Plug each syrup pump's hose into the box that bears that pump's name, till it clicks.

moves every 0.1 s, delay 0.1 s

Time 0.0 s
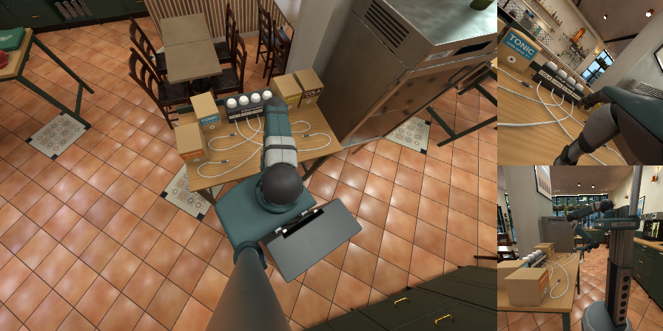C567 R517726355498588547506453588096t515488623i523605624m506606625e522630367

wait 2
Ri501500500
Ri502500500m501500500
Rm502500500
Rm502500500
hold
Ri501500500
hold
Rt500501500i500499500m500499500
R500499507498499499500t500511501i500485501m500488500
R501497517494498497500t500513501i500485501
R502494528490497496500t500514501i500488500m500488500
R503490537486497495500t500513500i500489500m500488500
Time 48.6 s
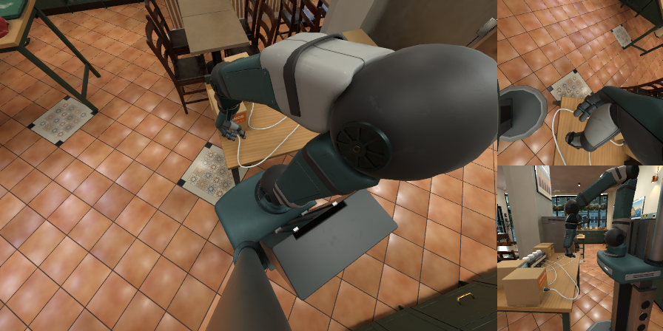C567 R487629334552585488421553531031t515523624i523570625m506570625e528526272

B492500464
R501500500 B491500459
B490500453
B489501447
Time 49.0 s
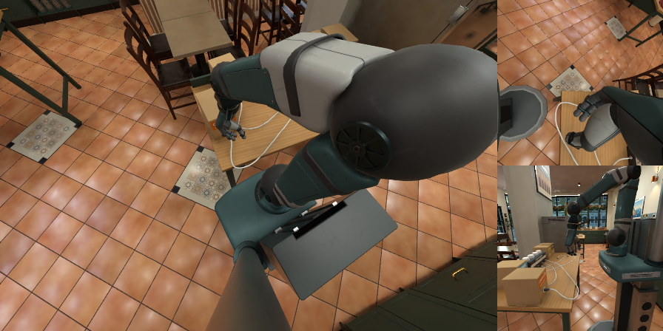C567 R487629334552585488421553531031t515523624i523570625m506570625e528526272

B488501443
B488501439
B487501435
R500500501500501500500 B485501431
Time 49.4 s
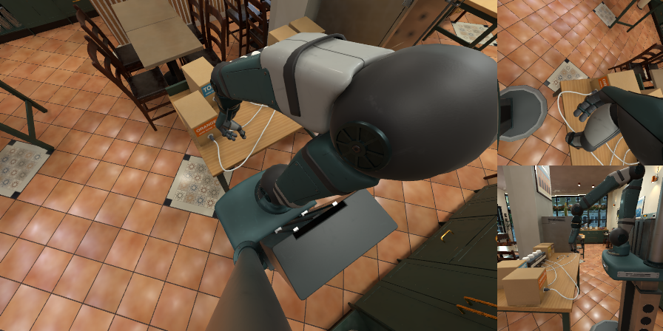C567 R487629334552585488421553531031t515523624i523570625m506570625e528526272

B484501427
B484501424
B484501421
B483501419
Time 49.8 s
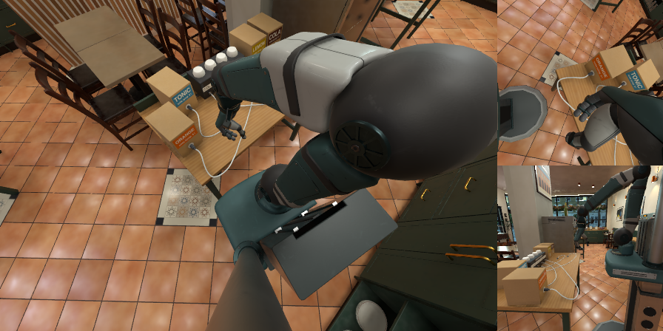C567 R487629335552585487421553532031t515523624i523570625m506570625e528526272

B483502418
B482502416
B482502416
B482502416
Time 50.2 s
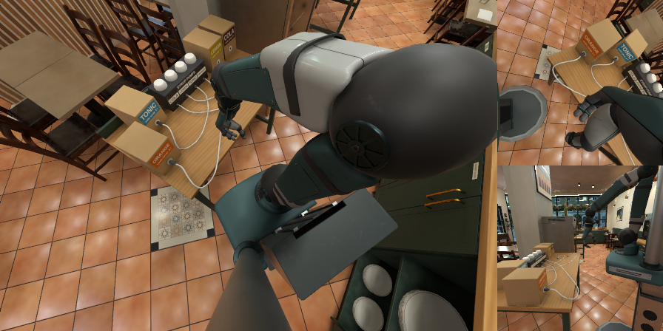C567 R487629335552585487421553531031t515523624i523570625m506570625e528526272

B483502416
B483502416
B483502417
B482502419
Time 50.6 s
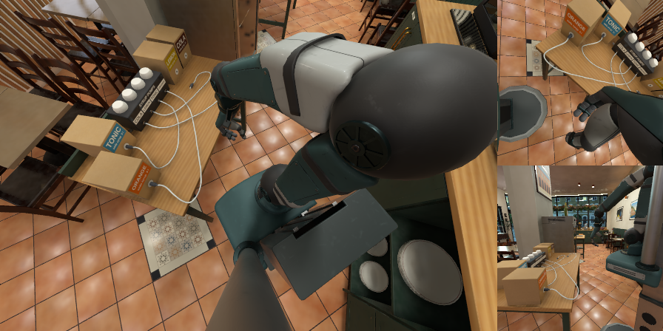C567 R487629335552585487421553531031t515523624i523570625m506570625e528526272

B483502421
B484502424
B485502425
B485502429
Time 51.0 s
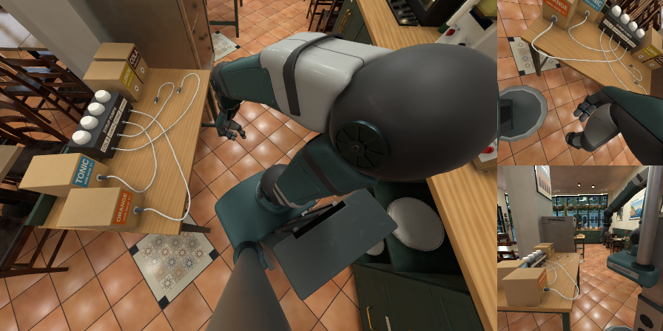C567 R487629335552585487421553531031t515523624i523570625m506570625e528526272

B486501433
B487501437
B488501439
B488501443
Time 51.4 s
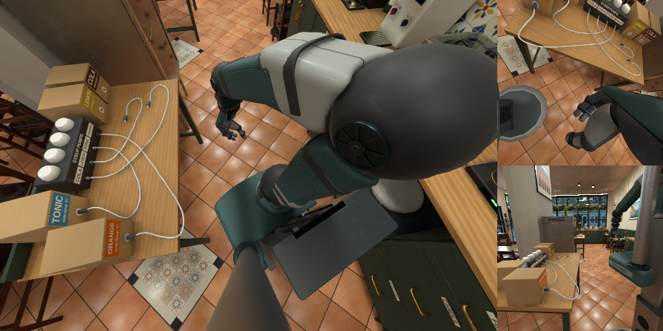C567 R487629335552585487421553531031t515523624i523570625m506570625e528526272

B489501449
B491501454
B492501460
B493501465
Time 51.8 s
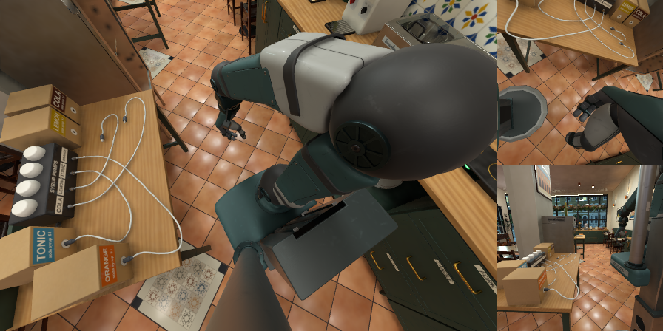C567 R487629335552585487421553532031t515523624i523570625m506570625e528526273

B494501471
R500500499 B496501476
B497501482
R499500500500499500500 B498501489
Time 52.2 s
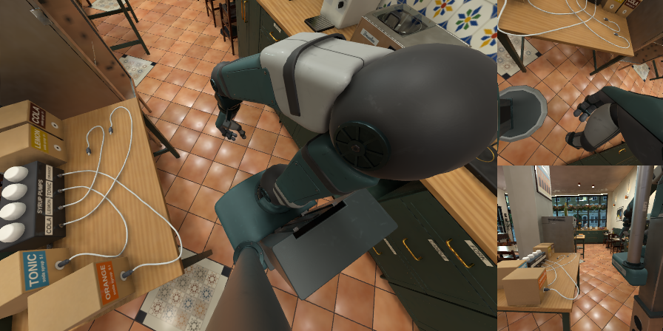C567 R487629335552585487421553531031t515523624i523570625m506570625e528526272

B499501495
B503501498
B508501499
B514501498
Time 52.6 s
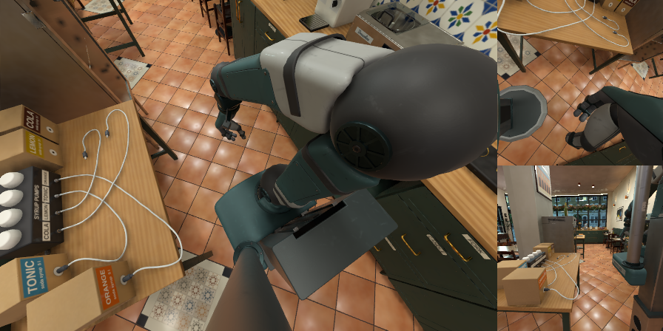C567 R486629335552585488421553531031t515523624i523570625m506570625e528526273

B520501497
B526501495
B531500493
B536500491
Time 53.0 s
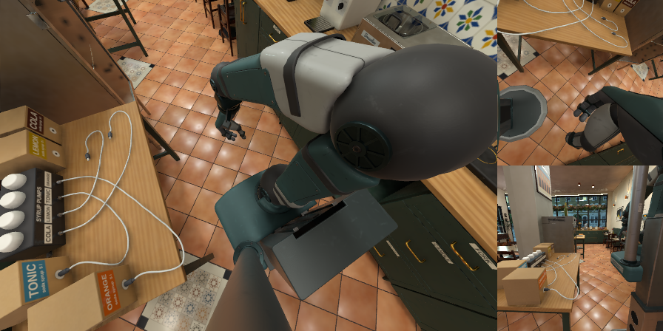C567 R487629334552585488421553531031t515523624i523570625m506570625e528526273

B542500492
B547500493
B551499493
B555499494
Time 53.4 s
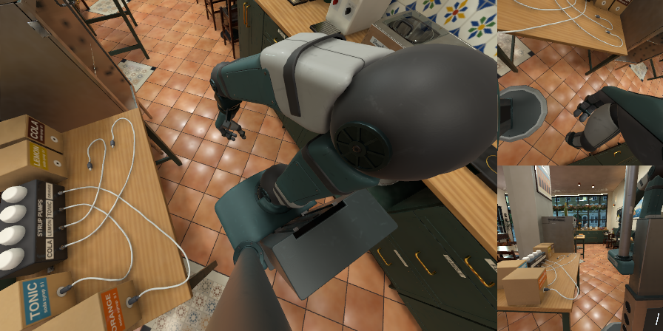C567 R487629334552585488421553531031t515523624i523570625m506570625e528526272

B559499495
B563499497
B566498497
B568498498
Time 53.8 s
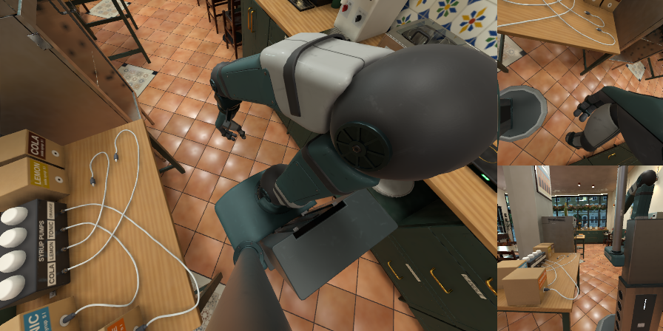C567 R487629334552585488421553531031t515523624i523570625m506570625e528526272

B570498500
B572499502
B573499503
B573499503
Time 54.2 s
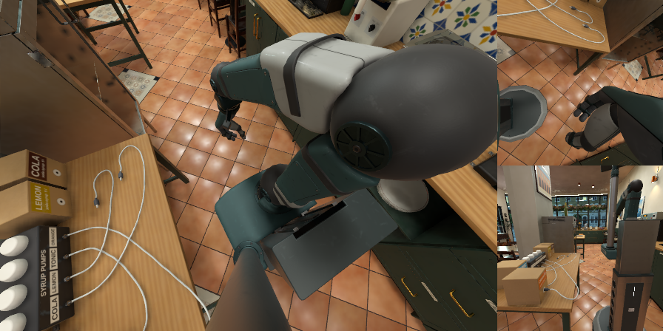C567 R487629334552585488421553531031t515523624i523570625m506570625e528526272

B574499503
B573499503
B572499503
B570499504
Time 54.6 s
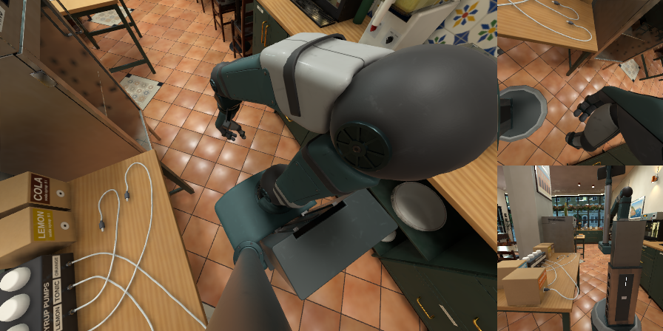C567 R487629334552585488421553531031t515523624i523570625m506570625e528526272

B569500504
B567500504
B564500502
B560500501
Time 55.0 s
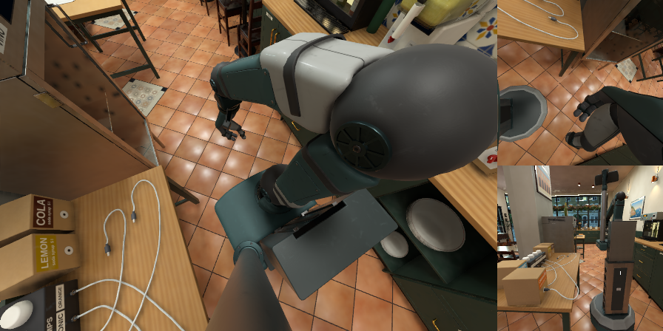C567 R487629334552585488421553531031t515523624i523570625m506570625e528526272

B557500501
B553500501
B548500501
B543500501
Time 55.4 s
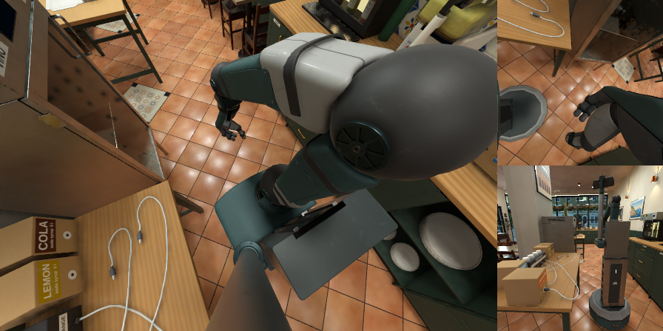C567 R487629334552585488421553531031t515523624i523570625m506570625e528526272

R501499499 B539500501
B534500501
B528500501
B522500501
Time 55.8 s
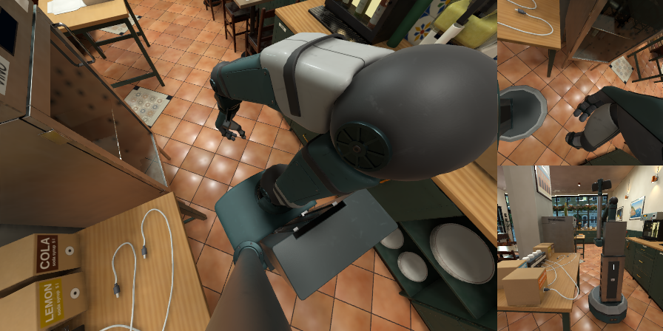C567 R487629334552584487421553531031t515523624i523570625m506570625e528526272

B516500500
B510500500
hold
hold
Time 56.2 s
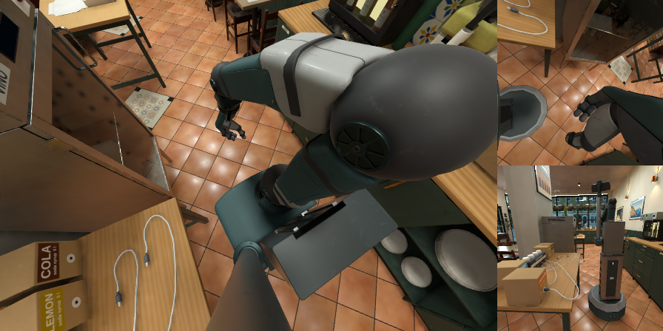C567 R487629334552584487421553531031t515523624i523570625m506570625e528526272

hold
hold
hold
B500500502
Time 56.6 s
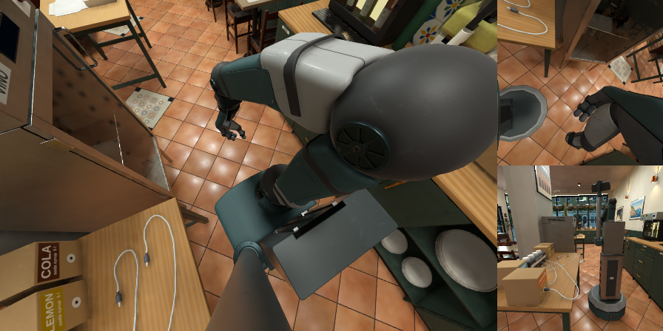C567 R487629334552585488421553531031t515523624i523570625m506570625e528526272

B502500507
B504500514
B506500522
B508500531
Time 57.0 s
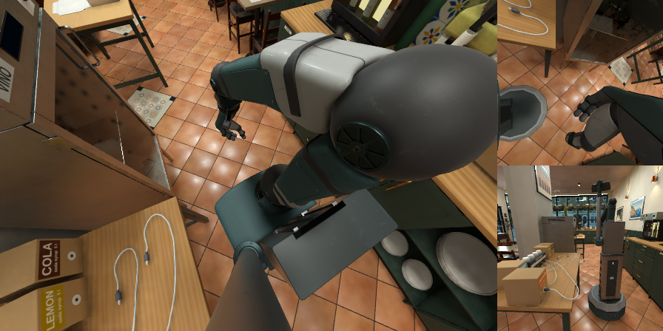C567 R487629334552585488421553531031t515523624i523570625m506570625e528526272

B509500538
B511500545
B513501551
R499500500 B515501558
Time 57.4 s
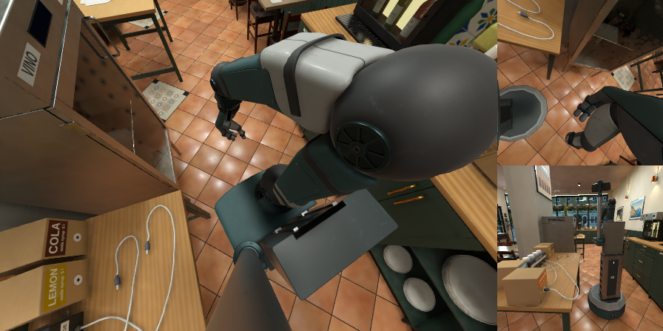C567 R487629334552585488421553531031t515523624i523570625m506570625e528526272

B516501563
B518501567
B519501571
B519501576
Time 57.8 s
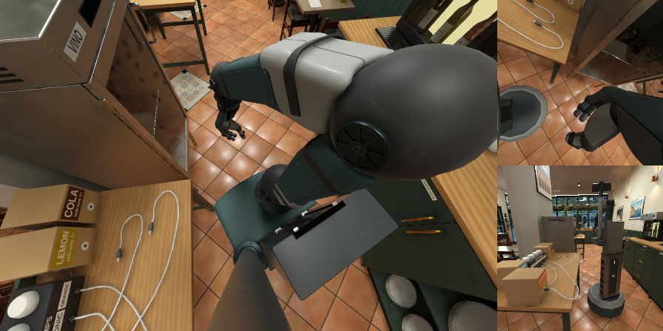C567 R486629334552585488421553531031t515523624i523570625m506570625e528526272

B520502579
B521502581
B522502583
B521502583
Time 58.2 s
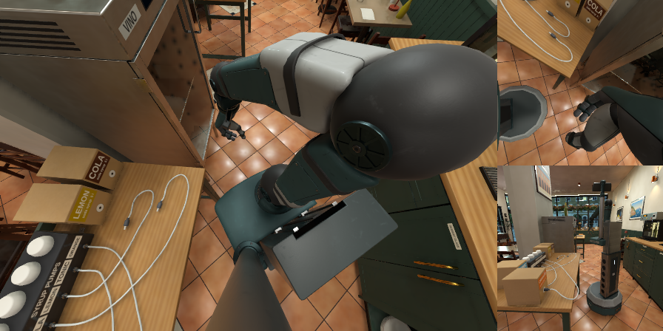C567 R486629334552585488421553531031t515523624i523570625m506570625e528526272

B521502583
B521502582
B521502581
B521502577
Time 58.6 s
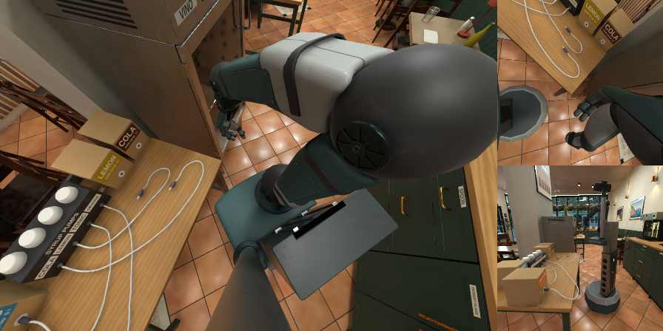C567 R486629334552585488421553531031t515523624i523570625m506570625e528526272

B520502574
B519502571
B517502567
B516501562
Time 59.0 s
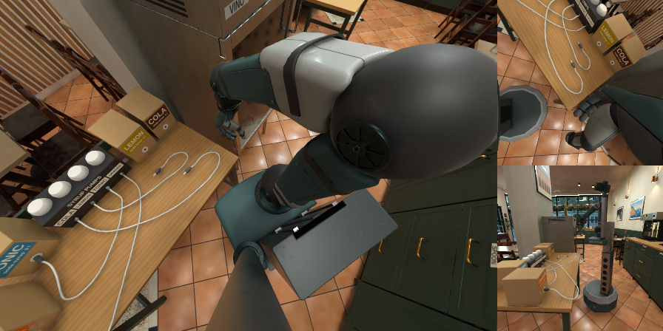C567 R486629334552585488421553531031t515523624i523570625m506570625e528526272

B514501556
B513501551
B512501545
B510501537
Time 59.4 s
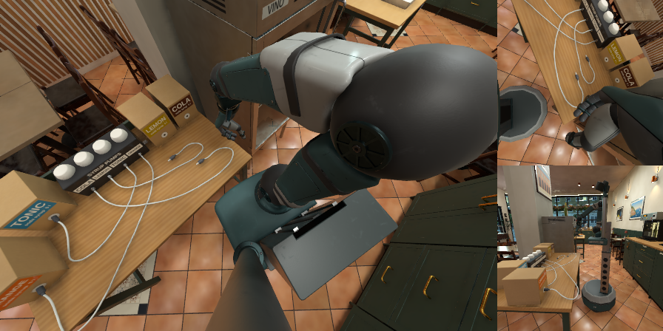C567 R486629334552585488421553531031t515523624i523570625m506570625e528526272

B507501530
B505501523
B504501515
R501500500 B502501507
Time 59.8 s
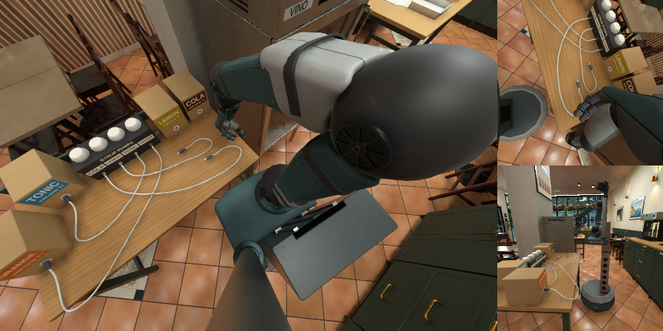C567 R486629334552585488421553531031t515523624i523570625m506570625e528526272

hold
hold
hold
hold
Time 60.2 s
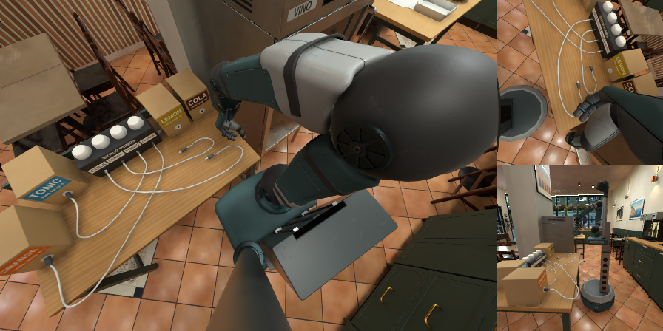C567 R487629334552585488421553531031t515523624i523570625m506570625e528526272

R495507506501503501500 B500500500
R489515511503506503500
R483523518505509505500
R479528521506511506500
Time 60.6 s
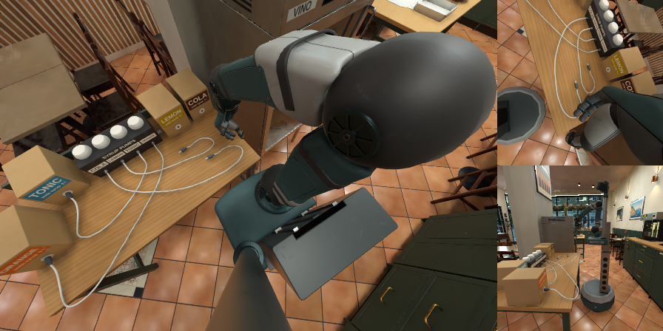C567 R484632337550586487421551535031t515523624i523570625m506570625e526526276

R476533524506513508500
R474537525507515509500
R474540524507516511500
R474541522507516512500
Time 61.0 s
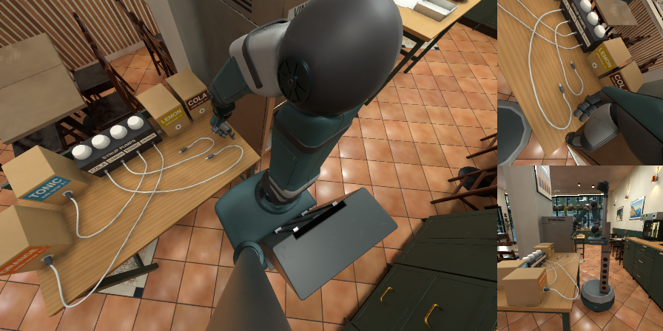C567 R474647347537592485425539554031t515523624i523570625m506570625e515526290

R475543520507517513500
R475544519507517515500
R476546516506518516500
R479546512506518518500
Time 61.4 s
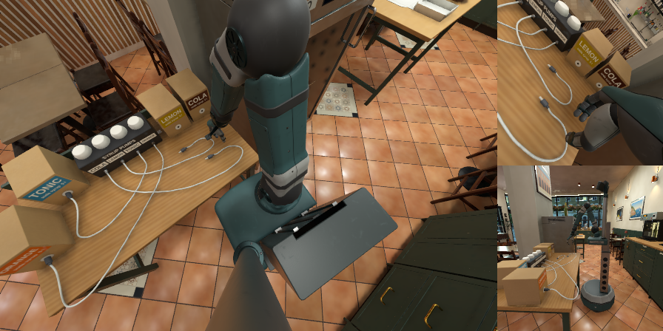C567 R462665356516598487436520574031t515523624i523570625m506570625e501531309

R482544508505518519500
R486540504504517519500
R490532501503514517500
R493525499503511514500
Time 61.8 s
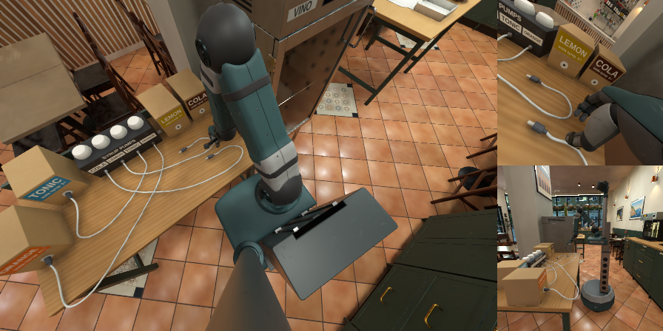C567 R453684360487599492455501589031t515523624i523570625m506570625e486546327

R496517498502507511500
R498511498501504507500
R499506499500502503500
R500502500500501501500
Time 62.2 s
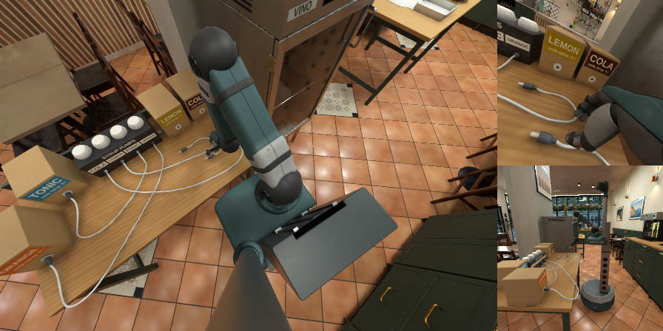C567 R450692359471596497466493594031t515523624i523570625m506570625e478557335

hold
hold
hold
R496504495500498500500
R491509489501495499500
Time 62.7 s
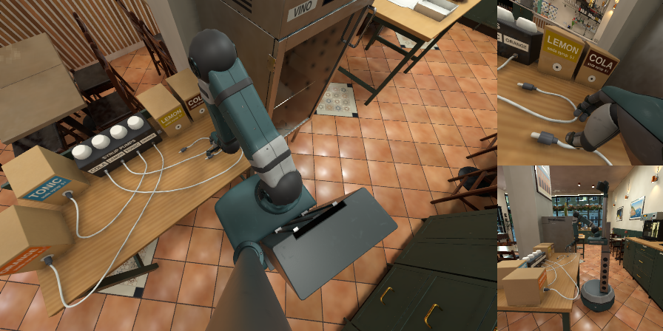C567 R450693359470595497467492594031t515523624i523570625m506570625e478558336

R488513486501494499500
R488514486500494499500
R491513489500495499500
R494512493
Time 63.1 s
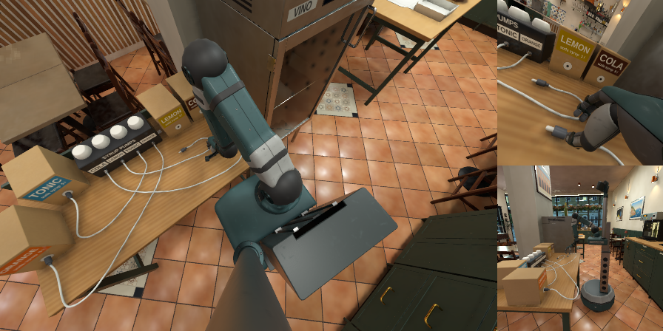C567 R446698354471596495460492591031t515523624i523570625m506570625e472563336

R497513497500498500500
R499513498
R499511500
R500509500
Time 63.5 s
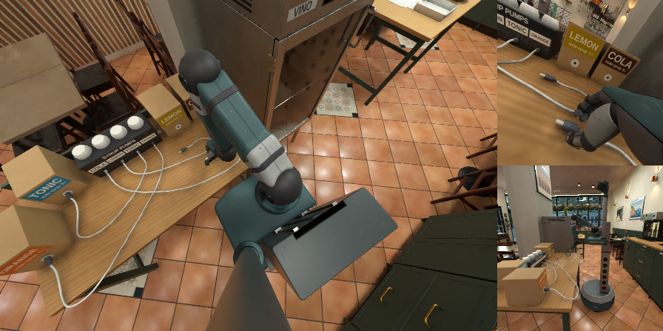C567 R444704352472596495457492590031t515523624i523570625m506570625e468568337

hold
hold
Rt500505500i500496500m500495500
hold
